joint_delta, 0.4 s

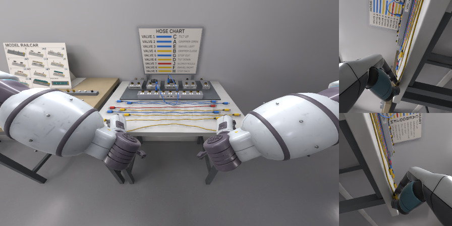R joints 144 43 -138 140 22 -115 92, 608 -304 861, 26 -75 -62, 93 1 38, 0, tips 20 46 152, 24 73 154, 9 55 79. L joints 146 40 -138 140 26 -115 95, 609 288 863, 25 74 -62, -93 0 -37, 0, tips 21 -46 152, 25 -70 153, 9 -56 78. Torso joints 312. Base. Head 0 40. Camera 254 0 1272, 77 0 -64, 0 -100 0

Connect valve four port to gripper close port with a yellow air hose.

R522519522507529533475500t504519493i503481493m500499501 L520519522505527532475500t504482494i502516493m500500500 B500500500
